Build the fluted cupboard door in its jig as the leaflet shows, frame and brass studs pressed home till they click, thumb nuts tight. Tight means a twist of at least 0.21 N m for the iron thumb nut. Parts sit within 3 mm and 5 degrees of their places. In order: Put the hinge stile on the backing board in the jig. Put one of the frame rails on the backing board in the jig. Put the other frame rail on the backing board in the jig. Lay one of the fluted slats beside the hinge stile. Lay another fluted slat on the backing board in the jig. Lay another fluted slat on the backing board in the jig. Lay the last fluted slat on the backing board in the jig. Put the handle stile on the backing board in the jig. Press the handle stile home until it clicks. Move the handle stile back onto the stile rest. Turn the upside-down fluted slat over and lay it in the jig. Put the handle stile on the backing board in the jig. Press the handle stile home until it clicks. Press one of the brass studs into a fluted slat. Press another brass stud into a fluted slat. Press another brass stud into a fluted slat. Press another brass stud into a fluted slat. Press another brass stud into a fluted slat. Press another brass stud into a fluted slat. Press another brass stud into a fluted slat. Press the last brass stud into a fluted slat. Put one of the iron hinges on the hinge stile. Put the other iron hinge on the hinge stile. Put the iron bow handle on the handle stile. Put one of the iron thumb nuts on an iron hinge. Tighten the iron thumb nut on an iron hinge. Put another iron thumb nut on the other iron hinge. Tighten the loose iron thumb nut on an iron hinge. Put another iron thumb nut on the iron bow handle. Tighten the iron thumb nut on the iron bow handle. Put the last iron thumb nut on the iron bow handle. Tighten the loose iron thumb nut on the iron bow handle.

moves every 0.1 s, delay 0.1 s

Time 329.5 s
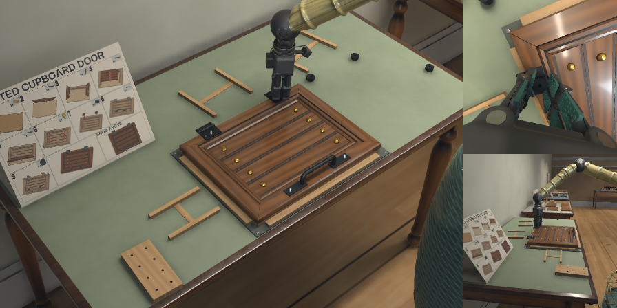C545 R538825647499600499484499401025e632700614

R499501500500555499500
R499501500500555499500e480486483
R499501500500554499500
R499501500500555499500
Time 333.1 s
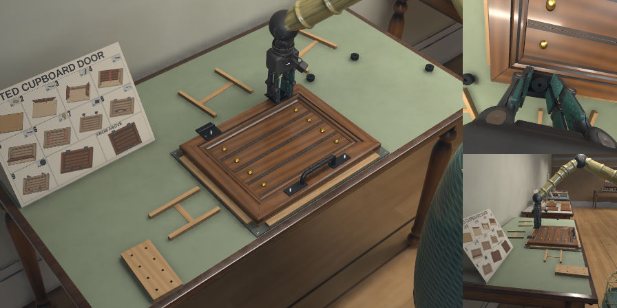C545 R538825647500600499428499430036e626695609

R500500499500445501500e520517518
R499500499500445500500
R500500500500445500500
R500500500499446500500e518518515
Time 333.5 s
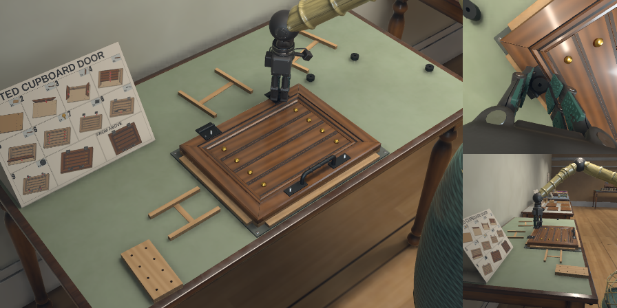C545 R538825647500600499504499400036e633701615

R500500499499445501500
R500501500500445501500
R500500500500445501500e513515510
R499500498500447500500
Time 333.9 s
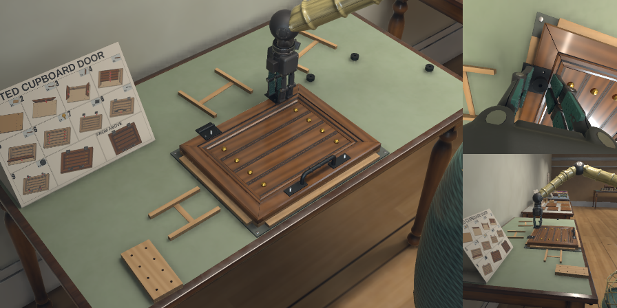C545 R538825647500600499577500436036e640709621

R500500499500448500500e510516509
R500500500500448500500
R500500501500449501479
R500500499500466501500
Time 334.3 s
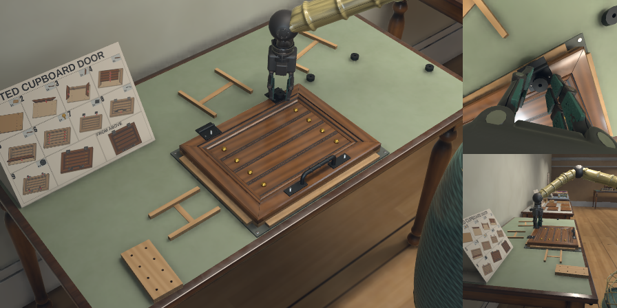C545 R538825647500600499600500509035e644715624

R499499499500489500500
R499499499500516500500e499499499
R499500500500539500500
R499500500500551500500
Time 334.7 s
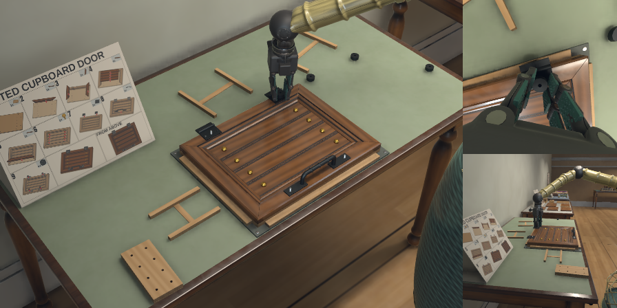C545 R538825647500600499600500492025e643714623

R499500500500553500500e491487493
R499500500500554499500
R499500500500555499500e488485491
R499500500500555499500
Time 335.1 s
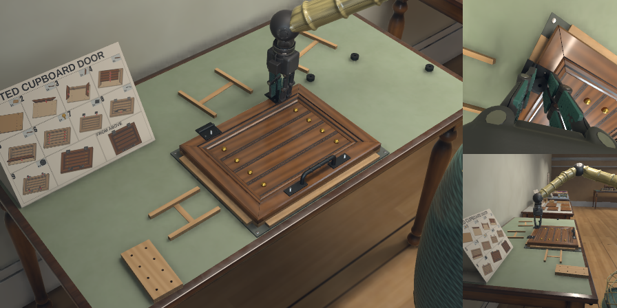C545 R538825647499600499563500422024e639708620

R499500500500555499500e486485489
R499500500500556499500
R499500500500556499500
R499500500500556499500e482485485
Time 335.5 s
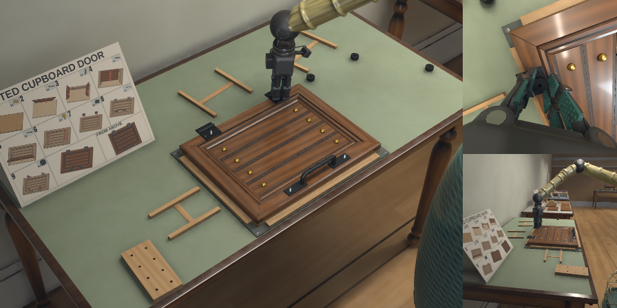C545 R538826647499600499485499401024e632700615

R499500500500556499500
R499500500500555499500
R499501500500555499500e479486482
R499501500500556499500
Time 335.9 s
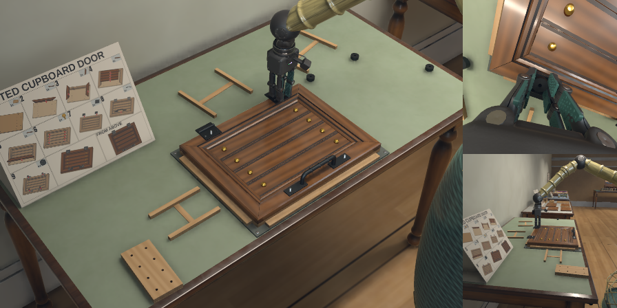C545 R538826647499600499417499445024e625694608

R500501500500556499500
R500501500500555499500e477489479
R499500500500555498500
R499500500500555498500e474492477
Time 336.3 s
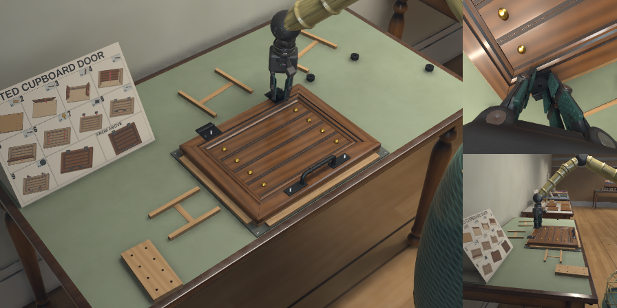C545 R538826647499600499403499525024e615689599

R499500500501556498500
R500501500501556499500
R500501500500555499500e476497477
R500500500500546499500
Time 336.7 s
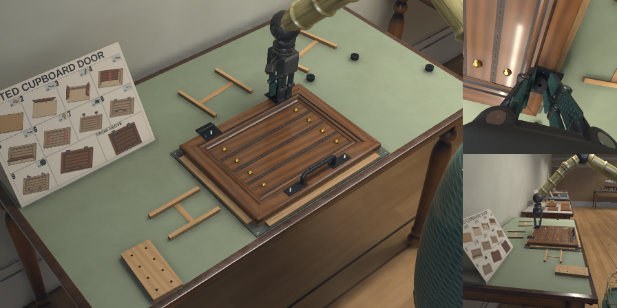C545 R538826647499600499452501588025e604686589

R500500500500482500500
hold
R501500500500482501500
R500500500
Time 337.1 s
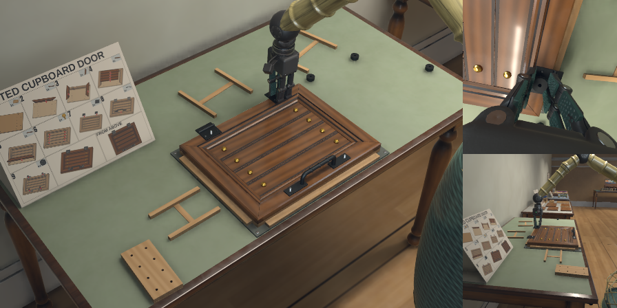C545 R538826647499600499441500581025e605686590

hold
R500500500500498500511
hold
hold
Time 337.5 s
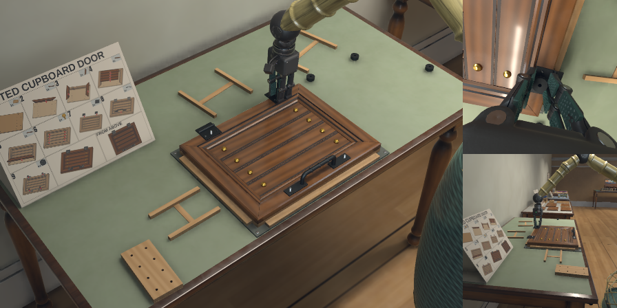C545 R538826647499600499440500580036e606686590

R500500500500498500500
R500494500
R500482500
R502476503500492500506
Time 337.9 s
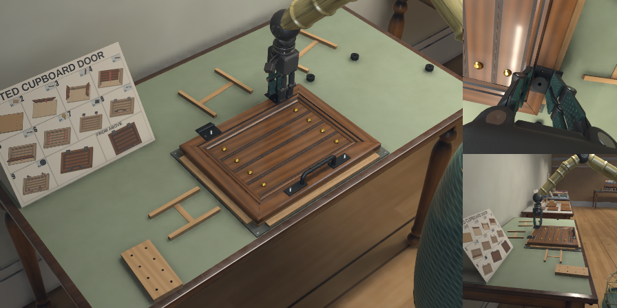C545 R538823647499600499439500579036e607684590

R507482509500476500500
R512492515500464500500
R513499518500459500500e531506527
R513500518500457500500
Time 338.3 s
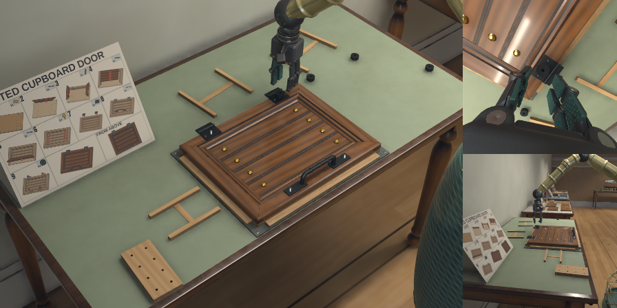C545 R543818653499600500409500542042e617683597

R514500517500456501500
R513500518500456501500
R514501518500456500500
R514502517501457500500e528515522
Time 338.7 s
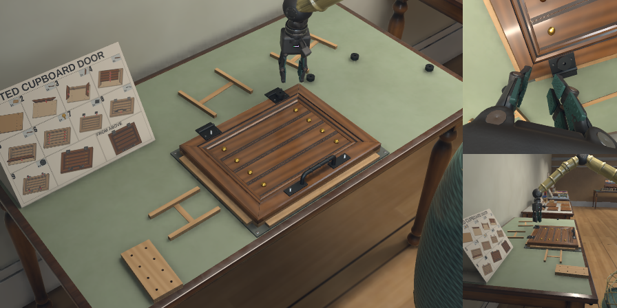C545 R549818660499600499403499477042e630689608

R513502517501456500500e529517522
R513501518500456500500
R513501518500456500500
R513501517500456500500
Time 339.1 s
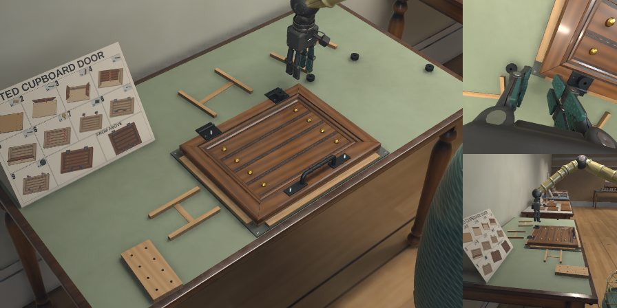C545 R555818668499600500438499422042e642696616

R514502517500456500500
R513502517500457501500e524519515
R513503517501457501500e523518514
R512505516501461500500e518518512
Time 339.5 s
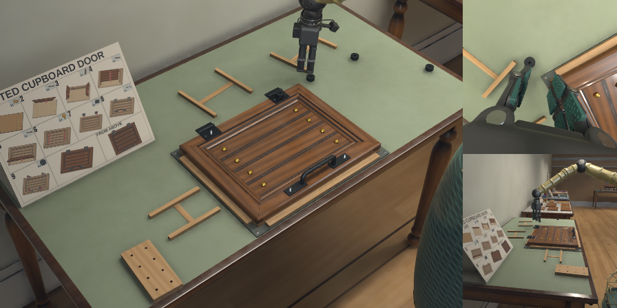C545 R561819676499600500500500400042e652704622

R510505514500467500500
R508507510500474500500
R505509506501482500500
R503510503501490500500
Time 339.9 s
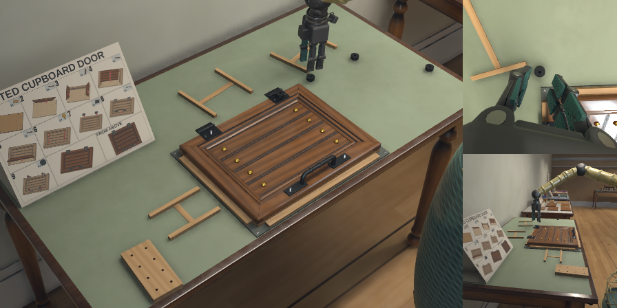C545 R564823681499600500539500408042e656710626

R501509501500496500500
R500506500500499500500
R500504500
R500502499
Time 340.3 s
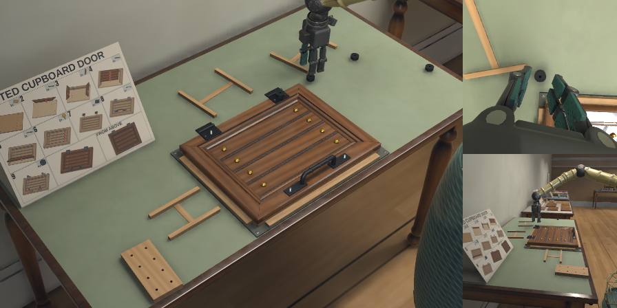C545 R565826681499600500543500410042e656712626

hold
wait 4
R499500500
hold
hold
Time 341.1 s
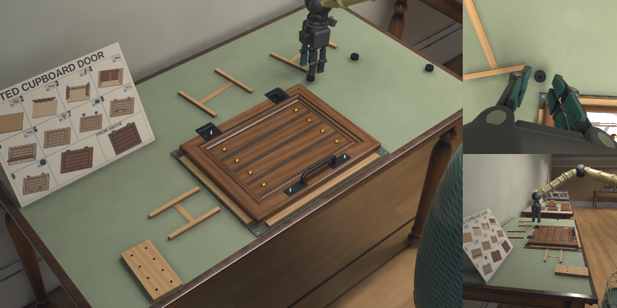C545 R565826681499600500543500410042e656712626

hold
R500507499500501500500
R500515499500502500500
R500520499
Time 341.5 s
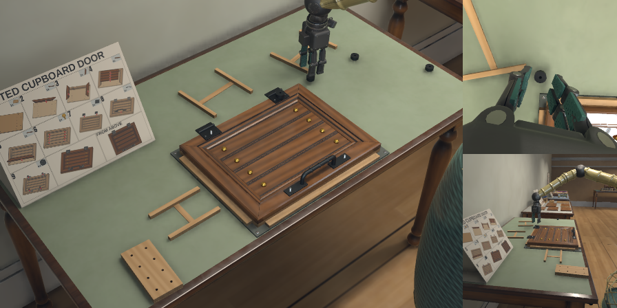C545 R565829681499600500541500409042e655713626

R500518499500501500500
R500513499e499510502
R500508499500500500472
R500504500
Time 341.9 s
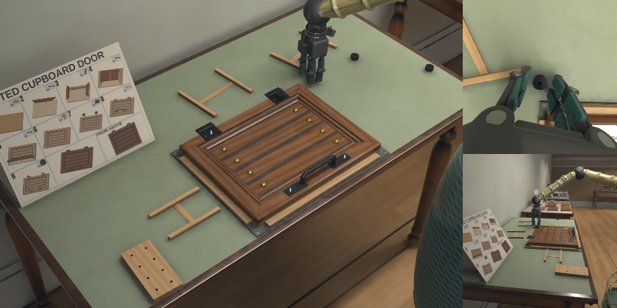C545 R565836681499600500541500409041e654717627

R500500500
hold
R500497500
R500487500
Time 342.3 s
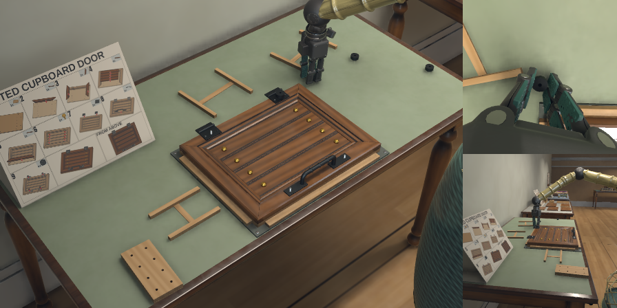C545 R565836681499600500541500409024e654717627

R498473498500499500500
R491459490500492500500
R481452481500484500500e501476493
R468461469500473499500e492484493
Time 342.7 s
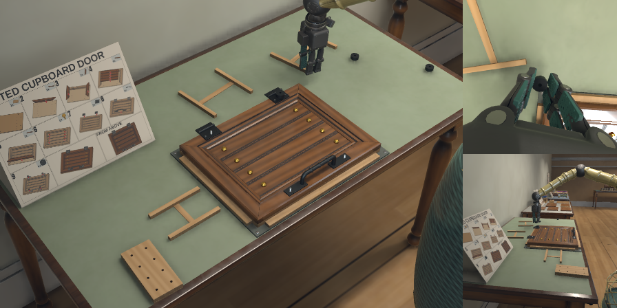C545 R561820677499600500551501414024e655708625

R459476459500464499500e482492493
R453491454500460499500e475498492
R452497452500458500500e471503493
R453500452500458500500e470507493
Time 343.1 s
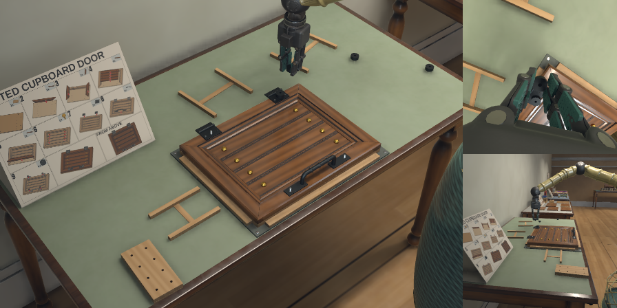C545 R541814658500600500590500457024e645707622

R452500453499458501500e469510493
R452500453499458501500e467510491
R452500452500458500500e466511489
R453499452500458500500e464513488
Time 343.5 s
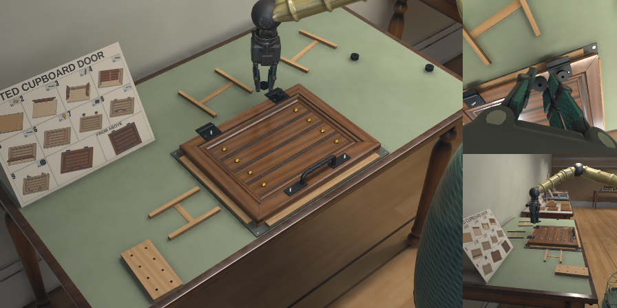C545 R520814638500600500598500520024e630711618

R453499452500458500500e463513486
R453500454500459501500e463513484
R454501454500460501500e463514482
R460500460500465501500e467513483
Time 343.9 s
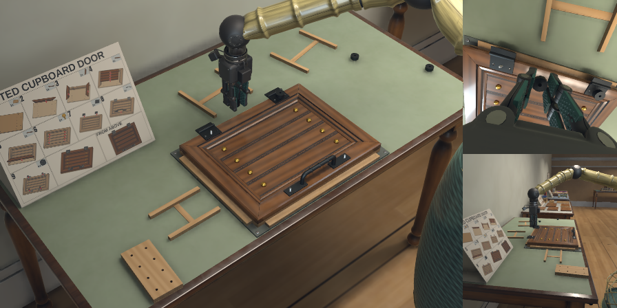C545 R500814617500600500567500574024e613717611

R468501467500471500500e474512485
R477502477500479500500
R484503485500486501500
R492503492500493501500
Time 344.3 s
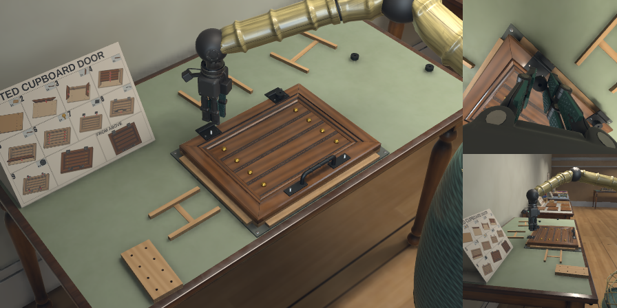C545 R488815607500600500539500592024e603721605

R498504498
R501504500
R501504500
R500502500
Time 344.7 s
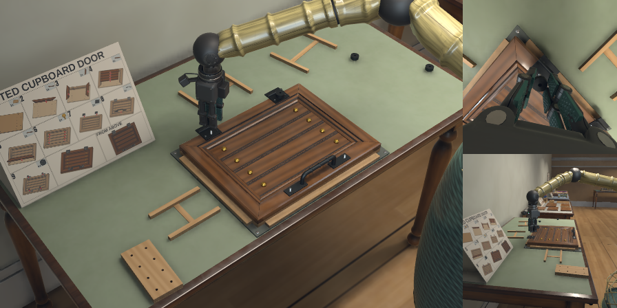C545 R488817606499600500537500593024e603722605

R500501500
hold
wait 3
R500500500
R500502500
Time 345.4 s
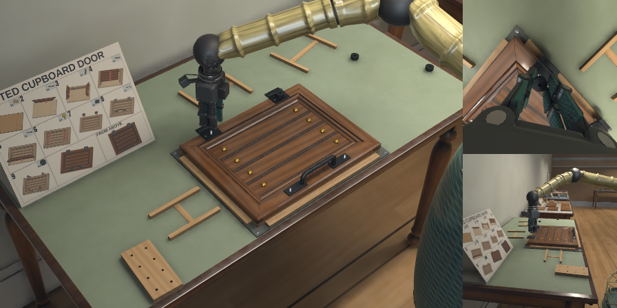C545 R488817606500600500537500593024e603723605

R500504500
R500505499499500500500
R500505499
R500505500
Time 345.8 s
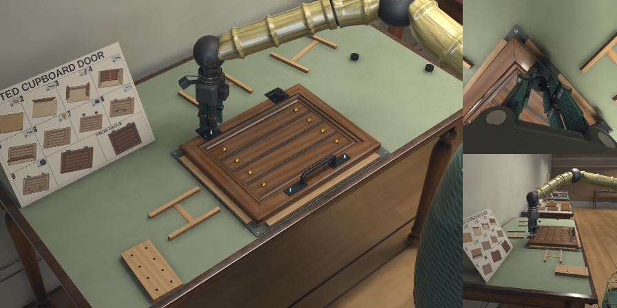C545 R488819606500600500537501593024e602724605

R500505500
R500505500
R500504500
R500504499
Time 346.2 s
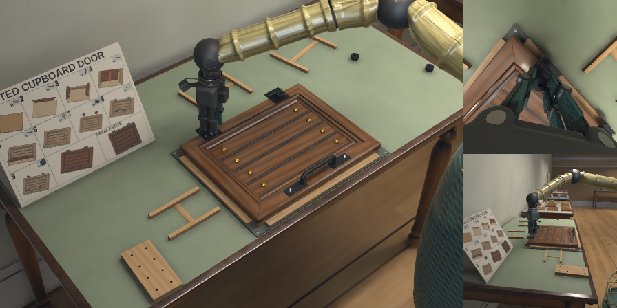C545 R488821606500600499537501593024e602725605

R500503499
R500503500
R500504500
R500504500
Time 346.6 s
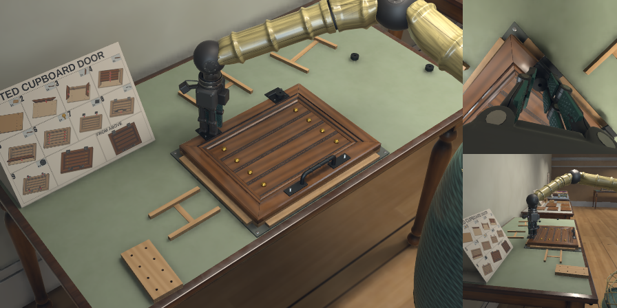C545 R488823606500600499537501593024e602726605

R500503500
R500502499
R500499500
hold
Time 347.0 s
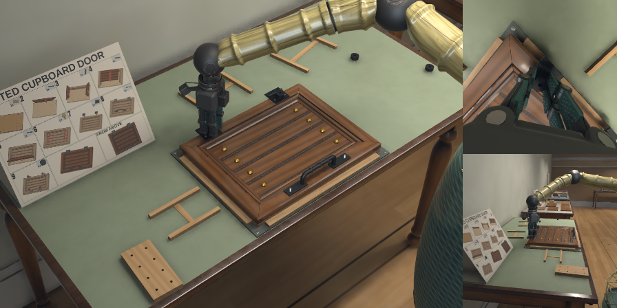C545 R488824606500600499537501593024e601726605

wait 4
R500499500500503500500
R500500500500522500500
R500500500500542500500
R500500500500551500500e496489494
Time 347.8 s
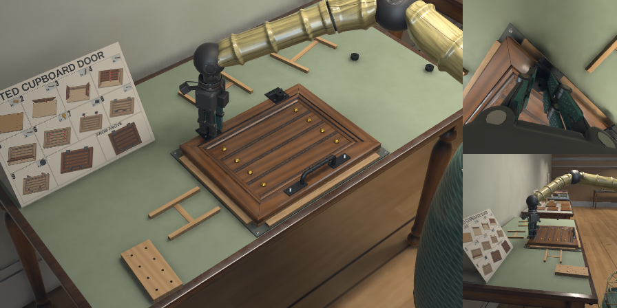C545 R488824606499600499557501582024e600724604

R500500500500553500500
R500500500500552500500e495489493
R500501500500552500500
R500501500500552500500
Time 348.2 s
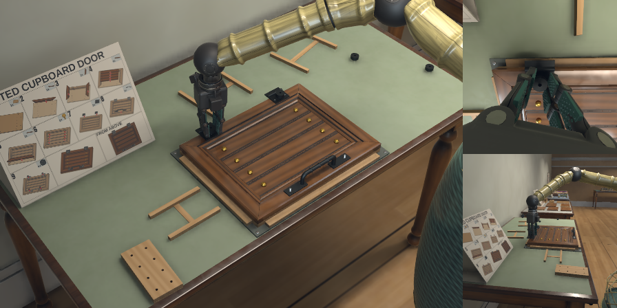C545 R488824606499600499599501517024e598719601

R500501500500552500500e494488491
R500501500500554499500
R500501500500555499500
R500501500500555500500e492488488
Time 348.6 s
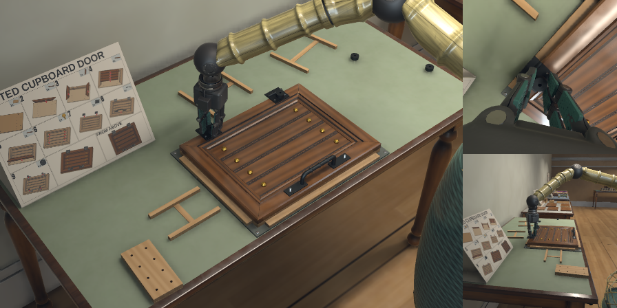C545 R488824606499600499581500441024e595713596

R500501500500555500500
R501501500500555499500
R501501500500555499500e490488484
R500501500500555499500
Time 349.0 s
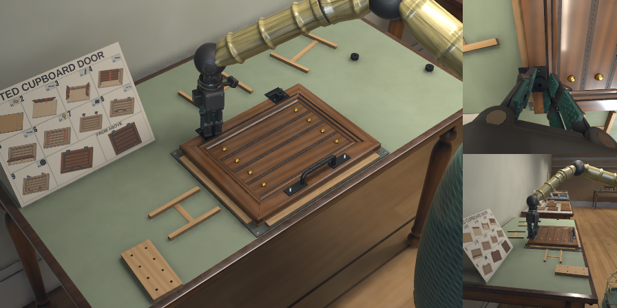C545 R488824606499600500510500401024e591707589

R501501500500555500500
R501501500500555500500e489488481
R501501500500555499500
R501501500500555499500
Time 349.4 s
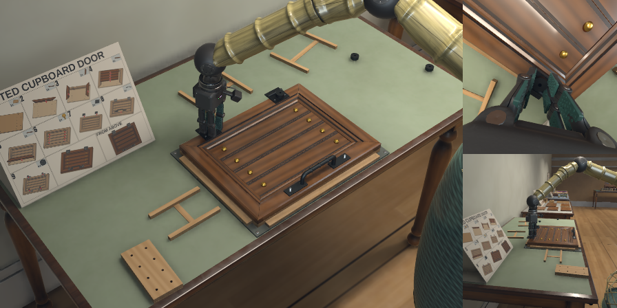C545 R488824606499600500433499425024e586702581

R501501500500555500500e488491479
R501501500500555500500
R501501500500555500500
R501501500500555499500
